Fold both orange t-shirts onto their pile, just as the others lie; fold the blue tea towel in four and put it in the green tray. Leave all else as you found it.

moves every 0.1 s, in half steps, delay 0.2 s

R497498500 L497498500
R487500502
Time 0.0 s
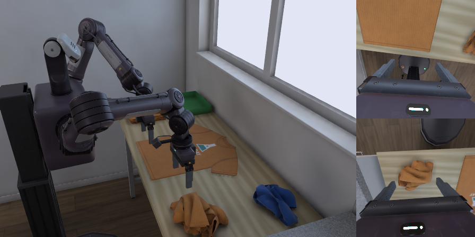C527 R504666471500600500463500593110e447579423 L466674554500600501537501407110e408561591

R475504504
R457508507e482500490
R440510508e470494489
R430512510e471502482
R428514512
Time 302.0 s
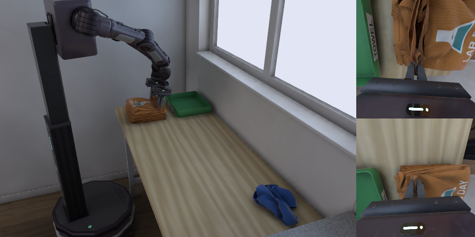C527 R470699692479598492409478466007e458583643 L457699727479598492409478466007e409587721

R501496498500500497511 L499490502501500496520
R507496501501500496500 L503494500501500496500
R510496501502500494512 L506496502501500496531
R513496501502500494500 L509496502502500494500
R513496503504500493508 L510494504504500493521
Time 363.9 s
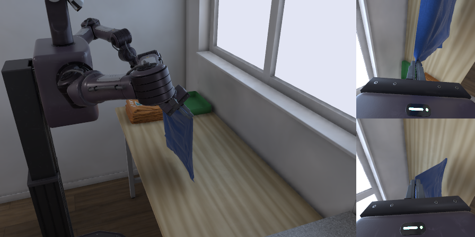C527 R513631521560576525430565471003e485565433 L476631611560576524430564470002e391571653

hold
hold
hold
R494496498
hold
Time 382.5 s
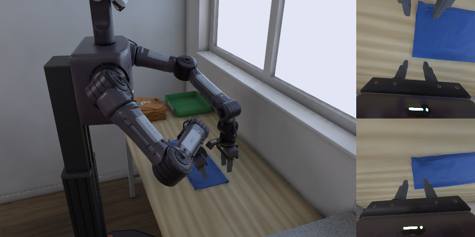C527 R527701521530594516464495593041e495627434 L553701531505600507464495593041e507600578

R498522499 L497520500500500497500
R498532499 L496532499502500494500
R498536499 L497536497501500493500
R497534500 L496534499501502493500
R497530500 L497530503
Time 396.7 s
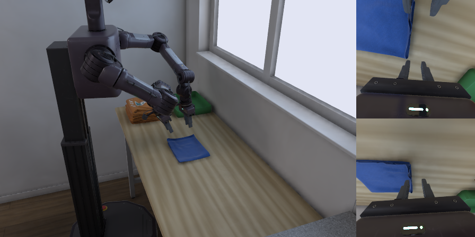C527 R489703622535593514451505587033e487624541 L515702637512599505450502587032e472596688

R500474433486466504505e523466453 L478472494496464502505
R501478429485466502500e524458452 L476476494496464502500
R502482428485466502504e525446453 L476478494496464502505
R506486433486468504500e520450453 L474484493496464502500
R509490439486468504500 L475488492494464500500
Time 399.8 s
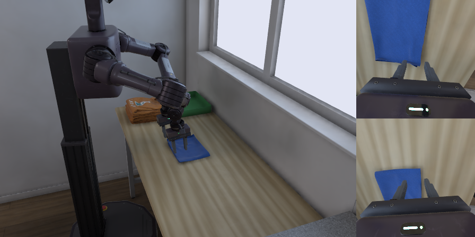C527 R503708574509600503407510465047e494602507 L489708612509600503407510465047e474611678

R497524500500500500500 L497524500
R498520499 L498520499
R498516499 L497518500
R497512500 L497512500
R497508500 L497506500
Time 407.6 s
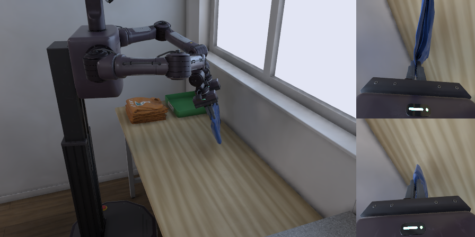C527 R543666586537593494408537513004e501580525 L550666625537593495408537514004e476580685

R495498514498500499500 B499546554
B498552561
B498556566
B498557568
B498556567
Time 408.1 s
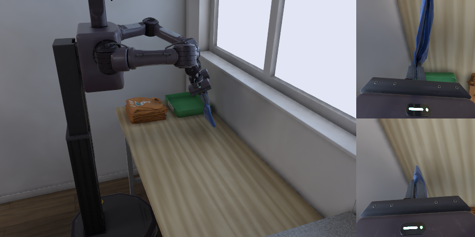C527 R536666638538593501407538495004e507580573 L535666678537593502407537496004e448580724

B498553564
B498548558
B499541549
B500532538
B500521526
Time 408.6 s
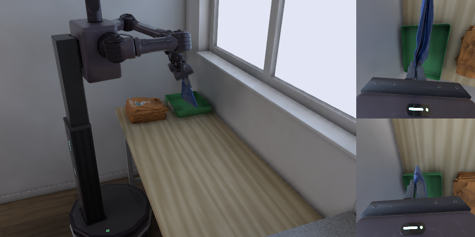C527 R513666697537593510411538474004e501580624 L503666736536593511411538474004e410580758

B500510512
hold
hold
hold
hold
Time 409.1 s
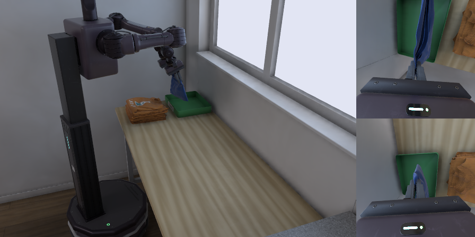C527 R506666710536593512413538468004e499580634 L493666748535593513413538468004e402580763

hold
hold
hold
hold
hold
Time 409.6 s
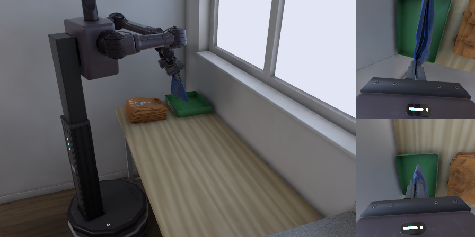C527 R505666711536593512413538468004e499580634 L492666749535593513413538468004e401580764

hold
hold
R506498502 L507498504
R517500505e496488507 L520500507
R530502508501498498500e496486507 L533502508500500497500
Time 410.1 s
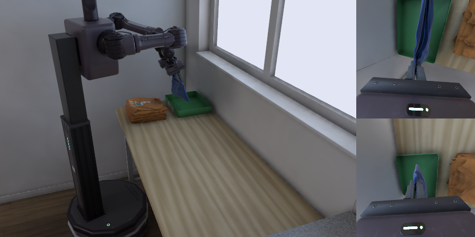C527 R506666711536593512413538468004e499580634 L493666749535593513413538468004e402580763

R537504509503498497500e498494506 L542504510501498496500
R539506507e499504504 L543504511
R537506509503500497500e498504506 L542506510503500497500
R532510509 L536510510
R527508508501498498500 L533510511500500497500
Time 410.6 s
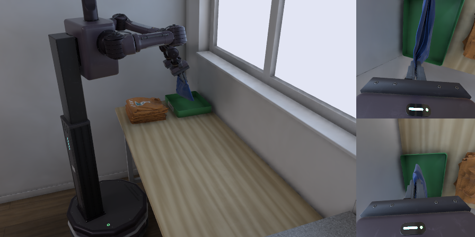C527 R514667713537592513414539468004e498578635 L502667752536592514414539468004e407581760

R525512508501498498500e499520510 L530510511500498497500
R523516507e498522511 L529514509
R520520507500500497500 L527518508503500497500
R520520507 L525520508
R519522506501500498500 L522522509
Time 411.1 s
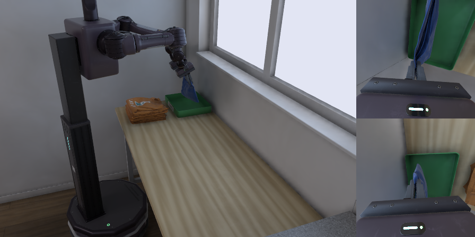C527 R523672716538591515414541468004e497581637 L513671755538591514415541468004e416585753

R514526505501500498500 L520526507
R511522502 L514522505
R507514501501500498500 L509514502
R501506498 L502506501500500497500
hold
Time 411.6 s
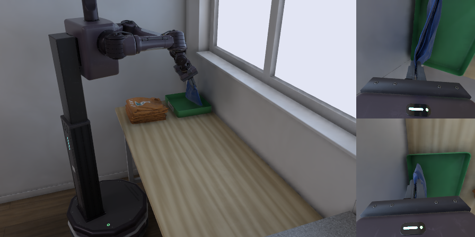C527 R528678718539591515415542468004e496585639 L519678757539591515415542468004e420589747

hold
hold
L497498497
hold
hold
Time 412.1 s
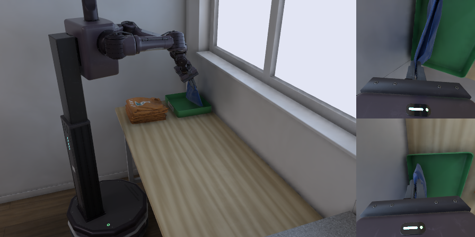C527 R528679718539591515415542468004e496585639 L520679758540591515415542468004e420590747

hold
hold
R502500501 L506500502
R507502504500500497500 L515504508501500498500
R509510505 L519510509
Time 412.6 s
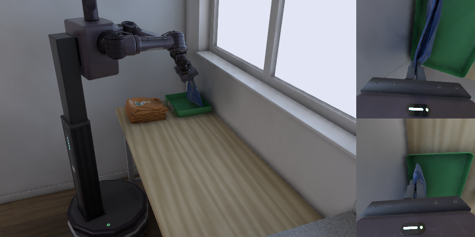C527 R528679718539591515415542468004e496585639 L520679758540591515415542468004e420590747

R508516507501500496500 L520514507503498497500
R505520504 L516516506
R500520500501498496500 L505522504503500497500
R494524498 L492526501
R486532495 L481532497
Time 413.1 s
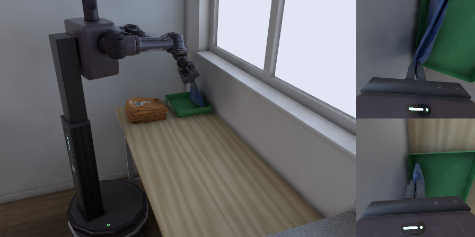C527 R531683720542590515416544469004e495589642 L526683760541590516416544468004e426595738

R480538493 L471536493
R477540490502500501500 L465538491
R474540488499500504500 L461540487499500502500
R475538486498500506500 L458538484498500506500
R474538488498500506500 L455538484496500507500
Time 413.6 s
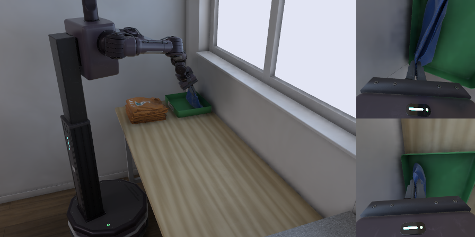C527 R527693719542590516416545468004e494595642 L520693759541590516416544469004e422600743

R472538486496500507500 L455538484496498507500
R471536488498500509500 L456536483496500507500
R472534489498500509500e489518512 L458534484496500510500e501512493
R474534488496500510500 L461536484496500510500e505512488
R472532489496500510500 L464532484496500510500
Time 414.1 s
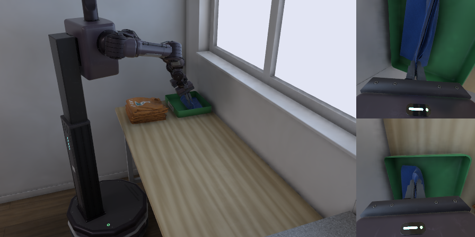C527 R520703716536592514414538467004e493600642 L510703755536592514414539467004e418603746

R474530488496500510500 L465530485496500510500
R475526489496500510500 L469524486496500510500
R480522490496500507500 L472522489496500510500
R483516493496500507500 L478516491496500507500
R487510494498500506500 L483512493498500506500
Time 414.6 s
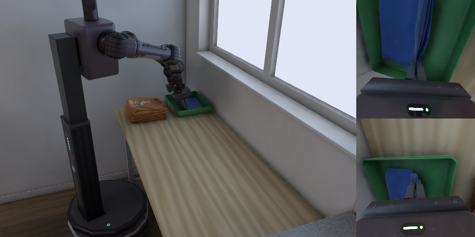C527 R514712714527596510410529466004e491604644 L501712752527596511410529466004e418606745

R490506496499498504500 L487506497
R493504496 L493502496
R497500497
hold
hold
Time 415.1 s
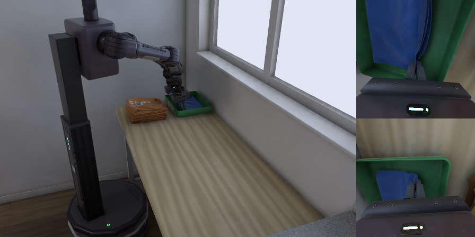C527 R511716713523597509409524465004e489606644 L498715750523597509409524466004e418607744

hold
L496498499
R497496497500500500509
L496496499500500503500
R497496497499502502510 L496496499500500503510
R497496497499502504506 L494494498497500503507
R494494498498500506507 L491494498498500506518
